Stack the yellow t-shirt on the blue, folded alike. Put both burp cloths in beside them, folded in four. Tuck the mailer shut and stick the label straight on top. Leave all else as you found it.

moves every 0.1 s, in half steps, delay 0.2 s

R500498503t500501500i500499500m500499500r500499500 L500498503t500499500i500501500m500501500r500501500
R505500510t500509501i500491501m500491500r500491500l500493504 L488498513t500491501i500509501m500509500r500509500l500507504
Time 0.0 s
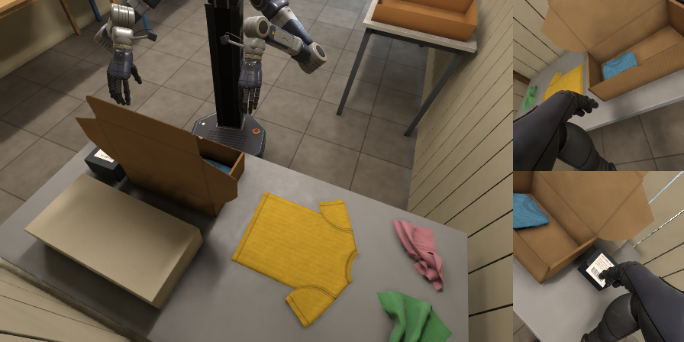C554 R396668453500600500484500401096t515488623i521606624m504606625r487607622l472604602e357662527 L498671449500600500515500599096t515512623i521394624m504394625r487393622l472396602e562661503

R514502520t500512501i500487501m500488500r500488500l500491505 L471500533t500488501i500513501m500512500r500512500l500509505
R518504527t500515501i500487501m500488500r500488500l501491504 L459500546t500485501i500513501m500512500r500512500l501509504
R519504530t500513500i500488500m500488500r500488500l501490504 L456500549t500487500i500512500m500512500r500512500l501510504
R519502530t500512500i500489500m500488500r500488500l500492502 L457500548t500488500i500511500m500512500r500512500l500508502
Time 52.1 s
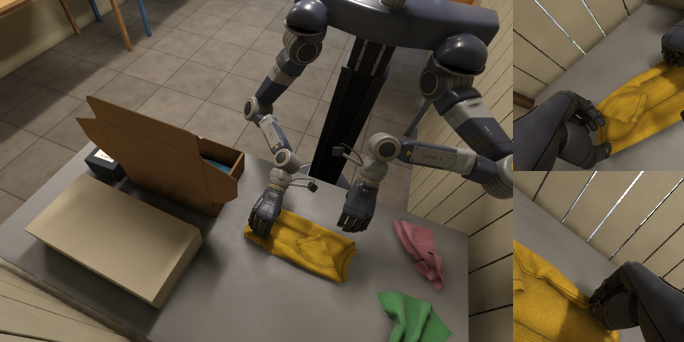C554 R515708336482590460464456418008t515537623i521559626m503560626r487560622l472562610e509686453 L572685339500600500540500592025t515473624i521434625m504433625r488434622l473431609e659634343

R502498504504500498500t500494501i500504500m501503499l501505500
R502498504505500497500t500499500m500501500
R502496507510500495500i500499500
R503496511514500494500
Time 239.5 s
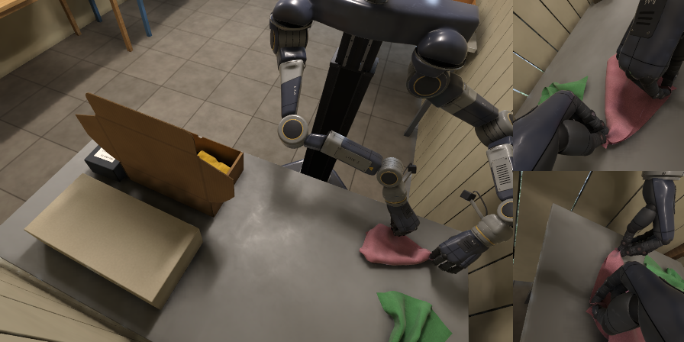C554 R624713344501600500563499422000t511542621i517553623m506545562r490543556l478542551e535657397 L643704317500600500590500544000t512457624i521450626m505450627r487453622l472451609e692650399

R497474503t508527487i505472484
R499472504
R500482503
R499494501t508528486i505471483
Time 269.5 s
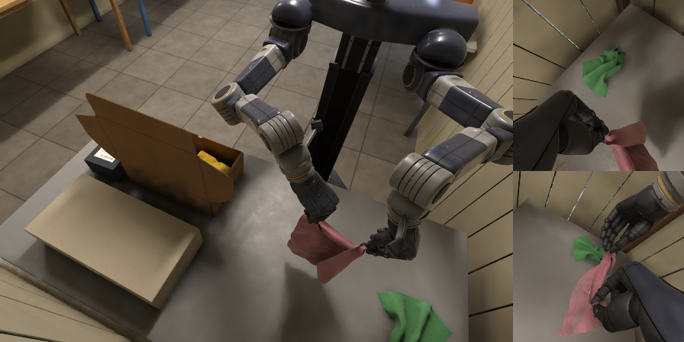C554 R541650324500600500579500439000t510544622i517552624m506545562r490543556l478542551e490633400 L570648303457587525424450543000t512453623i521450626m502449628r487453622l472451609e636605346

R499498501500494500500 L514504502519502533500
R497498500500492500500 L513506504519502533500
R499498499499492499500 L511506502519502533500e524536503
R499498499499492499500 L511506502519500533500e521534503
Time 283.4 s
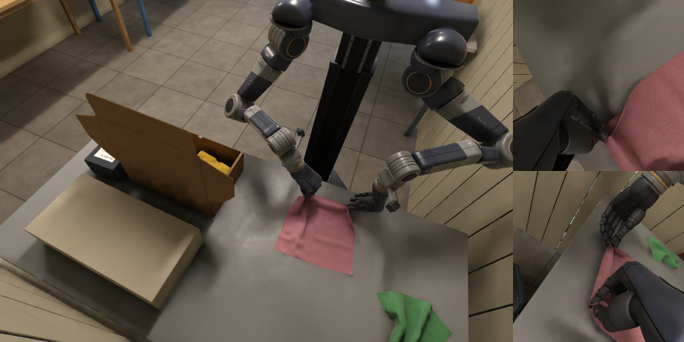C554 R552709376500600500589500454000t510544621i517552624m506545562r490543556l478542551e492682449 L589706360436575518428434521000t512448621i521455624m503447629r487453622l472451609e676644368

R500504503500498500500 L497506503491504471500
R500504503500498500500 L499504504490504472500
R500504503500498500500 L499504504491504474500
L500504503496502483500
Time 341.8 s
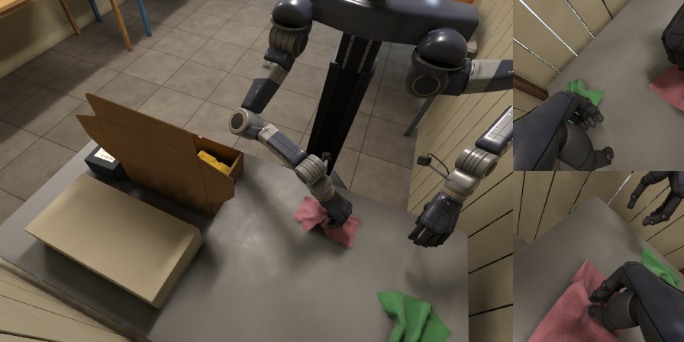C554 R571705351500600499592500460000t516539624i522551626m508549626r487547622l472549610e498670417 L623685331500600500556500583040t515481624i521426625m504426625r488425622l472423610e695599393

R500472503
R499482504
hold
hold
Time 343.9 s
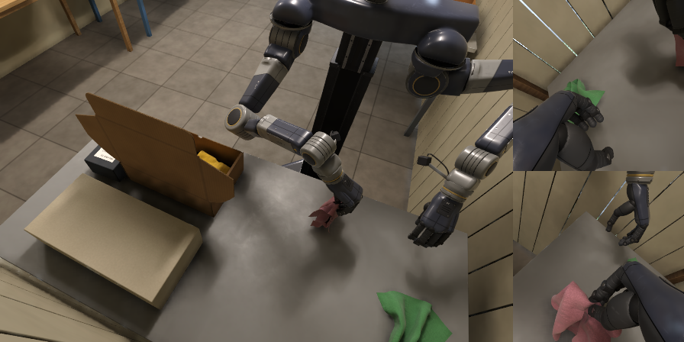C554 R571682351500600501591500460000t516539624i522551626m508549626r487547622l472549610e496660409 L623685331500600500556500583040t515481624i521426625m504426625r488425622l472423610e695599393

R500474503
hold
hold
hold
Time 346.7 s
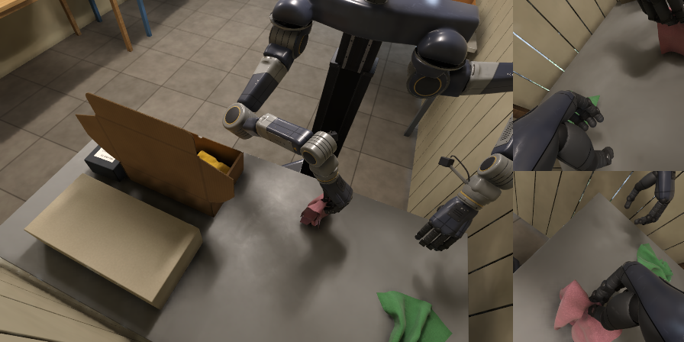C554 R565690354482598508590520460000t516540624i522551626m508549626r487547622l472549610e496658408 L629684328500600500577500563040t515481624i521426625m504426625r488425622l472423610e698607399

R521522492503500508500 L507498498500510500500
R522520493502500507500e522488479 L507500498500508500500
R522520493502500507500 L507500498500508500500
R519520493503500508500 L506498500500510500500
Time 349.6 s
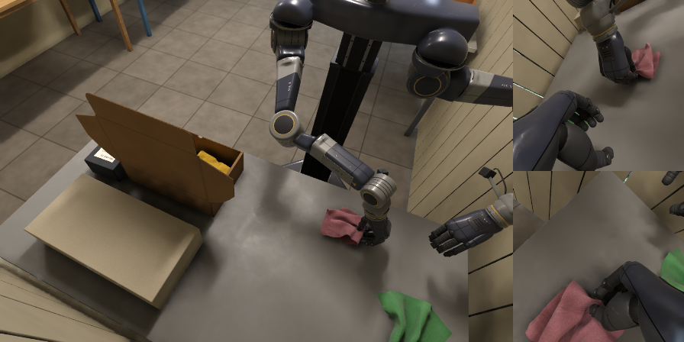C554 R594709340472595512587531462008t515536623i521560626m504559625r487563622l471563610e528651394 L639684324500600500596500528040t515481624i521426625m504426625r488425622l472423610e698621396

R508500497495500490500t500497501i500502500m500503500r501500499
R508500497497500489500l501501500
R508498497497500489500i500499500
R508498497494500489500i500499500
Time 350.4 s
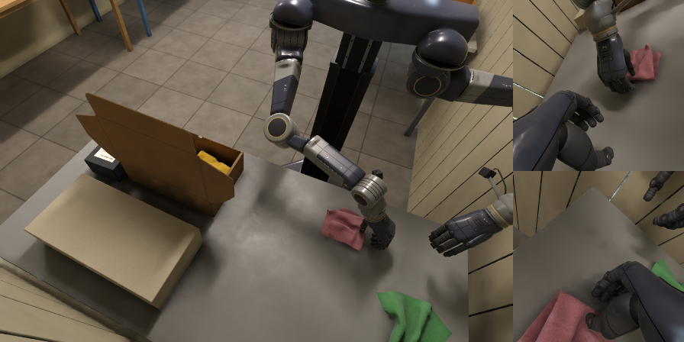C554 R599709337486599506590515460024t515527625i521566625m504566625r488567621l473569609e526655396 L639684324500600500596500528040t515481624i521426625m504426625r488425622l472423610e698621396

R508498497497500495500
R508498497497500495500
R508498497497500495500
R508498497498500496500
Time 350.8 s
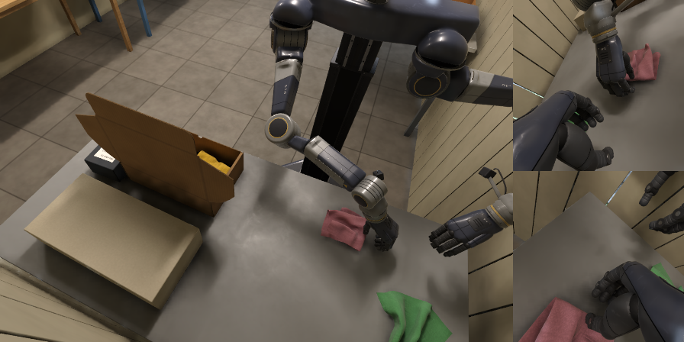C554 R601709336489599505591512460024t515527625i521566625m504566625r488567621l473569609e527655396 L639684324500600500596500528040t515481624i521426625m504426625r488425622l472423610e698621396

R506498500500500497500
hold
hold
hold
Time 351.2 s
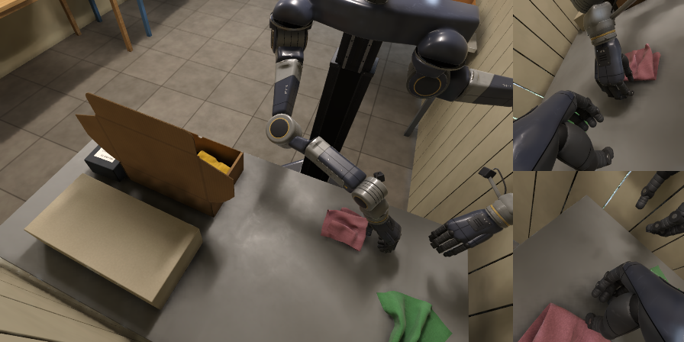C554 R603709335492600504591509460024t515527625i521566625m504566625r488567621l473569609e528656396 L639684324500600500596500528040t515481624i521426625m504426625r488425622l472423610e698621396

R496464504497500497500t500492500i500508500m500508500r500508500l500508500
R492434506495500493500
R468440509495504493500
R441462515498508496500e440506513
R432470517498512496500
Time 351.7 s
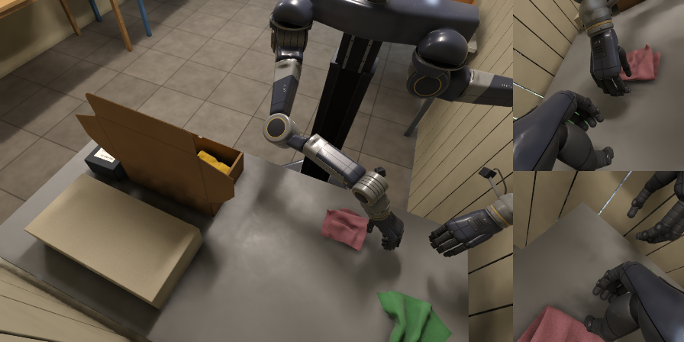C554 R600699336496600501591505459039t515520625i521574626m504574625r487574622l473577609e522655397 L639684324500600500596500528040t515481624i521426625m504426625r488425622l472423610e698621396

R430472518500512497500
R432472517500510497500
R433470515500510497500
R432472517500512497500
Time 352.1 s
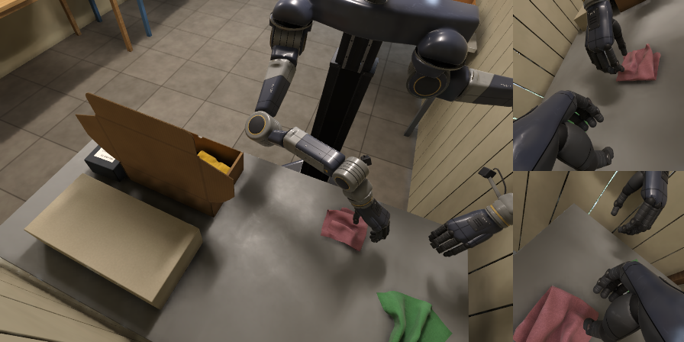C554 R585693339499600500587501451040t515519625i521574626m504574625r487575622l473577609e508659402 L639684324500600500596500528040t515481624i521426625m504426625r488425622l472423610e698621396

R436474515499510499500
R461484511499506499500e471500514
R488494505e489496503
hold
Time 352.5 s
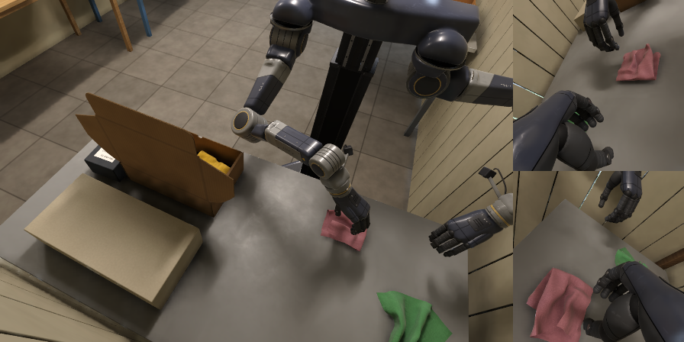C554 R573688341500600499584499445040t515519625i521574626m504574625r487575622l473577609e499661408 L639684324500600500596500528040t515481624i521426625m504426625r488425622l472423610e698621396

hold
R509508514499504499500t500506500i500495500m500496500r500496500l500496500
R518518524496508496500m500495500r500495500
R520522529496510496500t500506500i500494500m500495500r500495500l500495500
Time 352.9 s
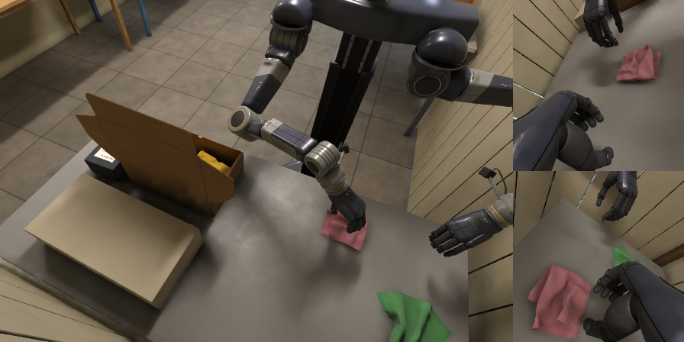C554 R574688342501600499583499444038t515520625i521573626m504573625r488574622l473576609e499661409 L639684324500600500596500528040t515481624i521426625m504426625r488425622l472423610e698621396

R518522527497508495500t500504500i500496500m500495500r500495500l500495500
R521520524497508495500t501507498i500496499m500499499r500497500
R523522526496510496500t500501500i500499500m500498500
R521522527494510495500
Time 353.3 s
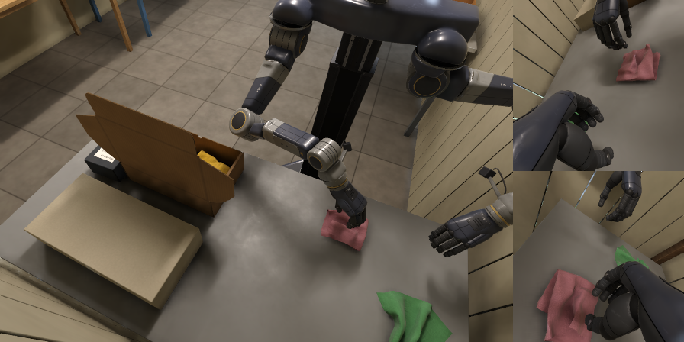C554 R578693348505600496578494438024t515528624i521566625m504567625r488567621l472570609e500668414 L639684324500600500596500528040t515481624i521426625m504426625r488425622l472423610e698621396

R518522527495508493500
R518520527497508495500
R520520526496510496500
R521522527496510496500
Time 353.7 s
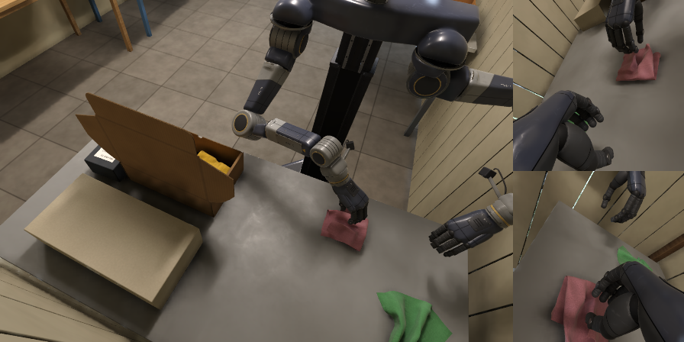C554 R583698352508599493574489434024t515527625i521567626m504566625r488567621l472569609e502674421 L639684324500600500596500528040t515481624i521426625m504426625r488425622l472423610e698621396

R520522526496508496500e509522526
R512528516497504497500
R503532508
R499534504
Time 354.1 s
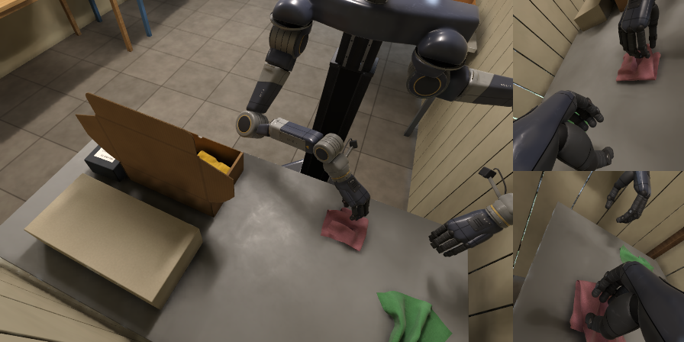C554 R587703357510599489569485429024t515527625i521567626m504566625r488567621l473569609e504680427 L639684324500600500596500528040t515481624i521426625m504426625r488425622l472423610e698621396

R500532503
R500520503
hold
hold
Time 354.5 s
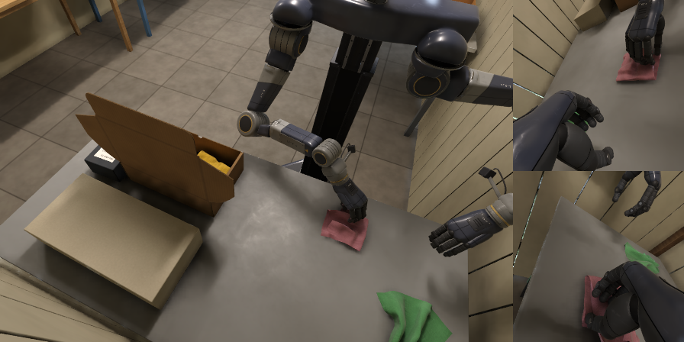C554 R588710358511599489569485429024t515527625i521567626m504566625r488567621l473569609e505682430 L639684324500600500596500528040t515481624i521426625m504426625r488425622l472423610e698621396

hold
R497502503
R499504501
R499504501
hold
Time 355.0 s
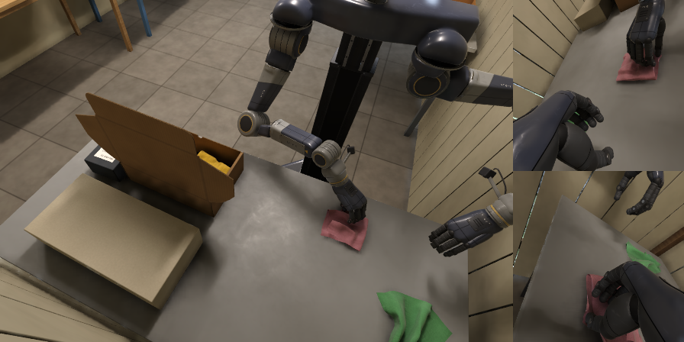C554 R588711358511599489569485429024t515528625i521567626m504566625r488567621l473569609e505682430 L639684324500600500596500528040t515481624i521426625m504426625r488425622l472423610e698621396

Rt500499499
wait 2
R500502503
Rt500501500i500498499r500494500l500494500
Rt500505500i500495499m500498500
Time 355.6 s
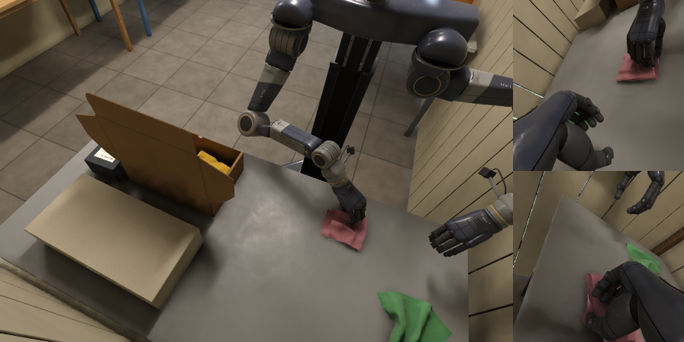C554 R588711358510599489569485429024t515528623i521567626m504566625r488567621l473569609e505682430 L639684324500600500596500528040t515481624i521426625m504426625r488425622l472423610e698621396

Rt501509498i500494498m500497499
Ri500495499r500498500
Rt500503500i500498500r500498500l500498500
Rt499498501i500501501
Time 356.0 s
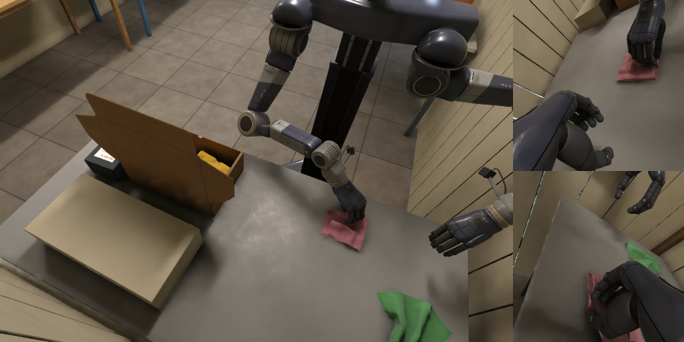C554 R588711358510599489569485429011t516536622i521560624m504564624r488561622l472563609e505682430 L639684324500600500596500528040t515481624i521426625m504426625r488425622l472423610e698621396

Rt499497502m500500501r500498500l500498500
Rt499497501m500499501r500498500l500498500
R499500501t500497501
Rr500498500l500498500
R500500500500498500500t500495501i500503501m500503500r500503501l500503501
R503500500501496501500t499485502i500513502m500513501r500511501l499512502
R504500498501496501500t499477501i500522500m500518500r500524500l498522501
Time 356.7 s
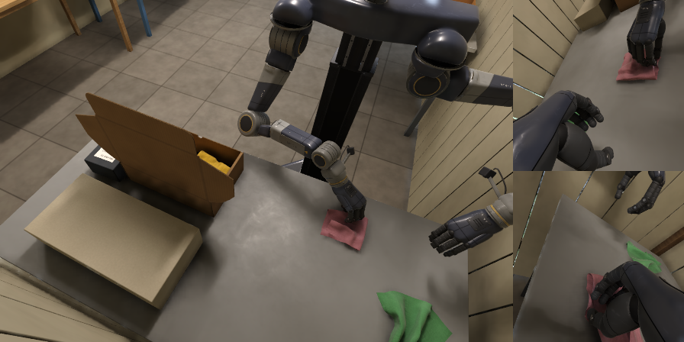C554 R588711358511599489570485430015t516533623i521562625m504563625r488558622l472560610e505682430 L639684324500600500596500528040t515481624i521426625m504426625r488425622l472423610e698621396

R504500498501494501500t500477500i500520499m500515500r500519500l501519500
R504504501501494501500t500480499i500512499m500512499l501515498
R503504500501494501500t500484499r500509499l502509498
R503504500501494501500t500487499
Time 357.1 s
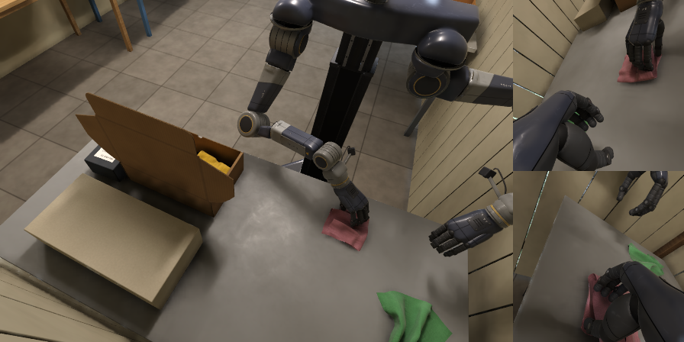C554 R589711357510599491573487432057t515512624i521585625m504583625r487580622l472584610e505680427 L639684324500600500596500528040t515481624i521426625m504426625r488425622l472423610e698621396

R504504501501494501500m500501500
R504504501501494501500t501494500r500501500
R504504501500494500500t501500501i500499500r500496500l500496500
R504504501500496500500t501509501i500496500m500498500r500494500l500494500
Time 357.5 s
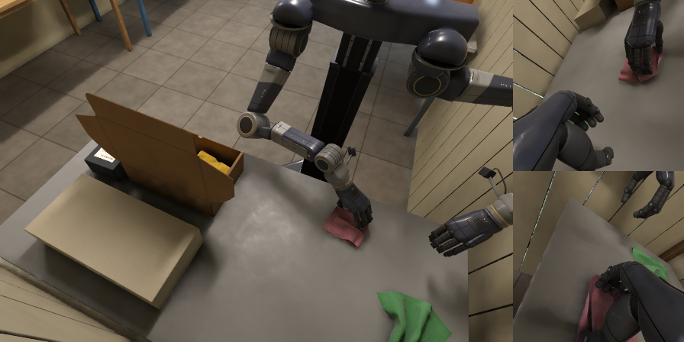C554 R590711356509599493575488435069t515502623i521586625m504586625r487587621l473589609e505678423 L639684324500600500596500528040t515481624i521426625m504426625r488425622l472423610e698621396

R506504500501494501500t501516501i500493500m500496500
R506504500501494501500t501518500i500493500m500496500r500497500l500498500
R506502500500494500500t500511500i500494500m500496500r500496500l500496500
R506502500500494500500i500495500m500495500r500493500l500493500
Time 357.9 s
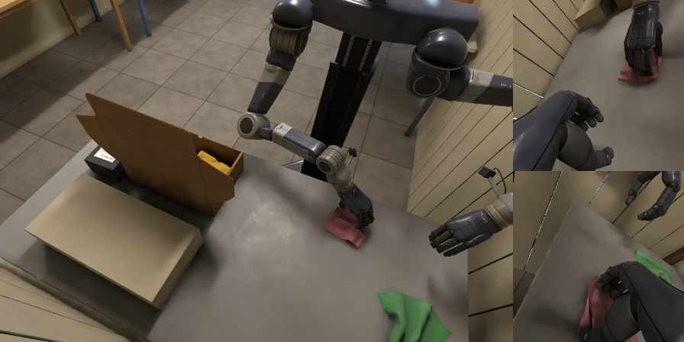C554 R591711356508600494578491439052t516514624i521579625m504583625r487581621l473583609e505676421 L639684324500600500596500528040t515481624i521426625m504426625r488425622l472423610e698621396

R506500500500494500500m500494500r500492500l500492500
Ri500497500m500495500r500493500l500494500
R500502503m500496500r500495500l500496500
Ri500498500r500496500l500497500
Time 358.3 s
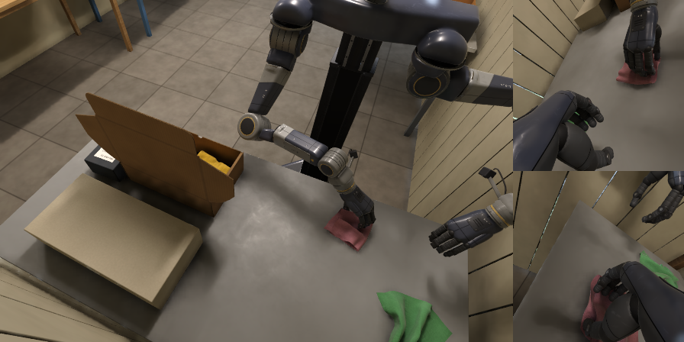C554 R592711355507600495581491442042t515519624i521575625m504577625r487574622l473575609e506675419 L639684324500600500596500528040t515481624i521426625m504426625r488425622l472423610e698621396

Rm500498500l500497500
Ri500499500r500498500
Ri500499500m500498500l500498500
R499498501i500499500r500499500
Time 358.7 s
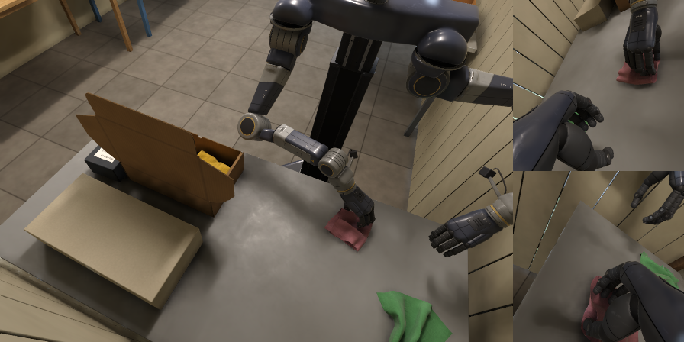C554 R592711356508600495581491442039t515519624i521572625m504574625r488568622l473570609e506675419 L639684324500600500596500528040t515481624i521426625m504426625r488425622l472423610e698621396

R499488501500500500500l499500500
R499476501500500503500i500501500m500501500r500503500l500504500
R500466500i500502500r500507500l500506500
R500464500501500501500i500503500m500502500l500506500
R490464493503498503500
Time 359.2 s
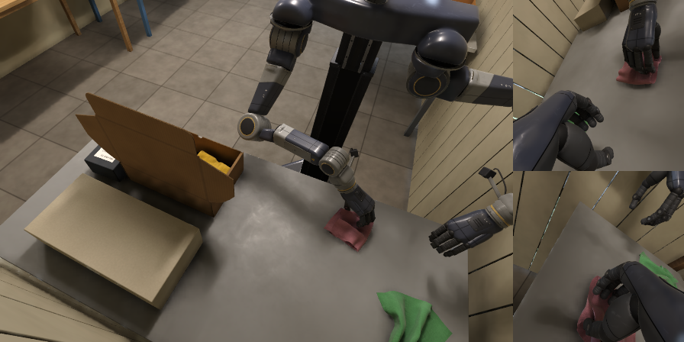C554 R592708355506600495581492442039t515519624i521572625m504573625r488569622l472572609e506674417 L639684324500600500596500528040t515481624i521426625m504426625r488425622l472423610e698621396

R473464482502494504500i500501500
R466464475502492504500
R462466474503492503500
R463466475503492503500
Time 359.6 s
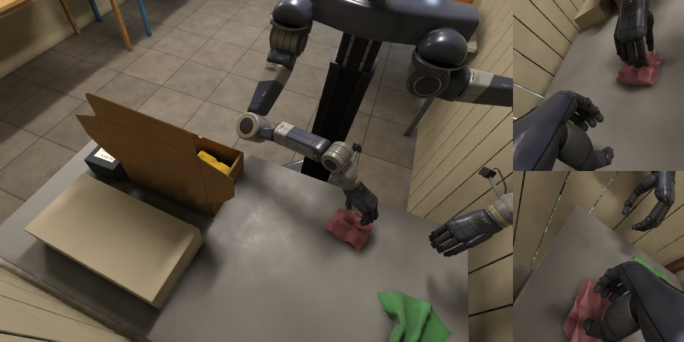C554 R587699351504600497583495445041t515519624i521575625m504575625r487575622l472577609e504669412 L639684324500600500596500528040t515481624i521426625m504426625r488425622l472423610e698621396

R465464474502492504500
R465464474502492504500
R466466475502492504500
R475476483
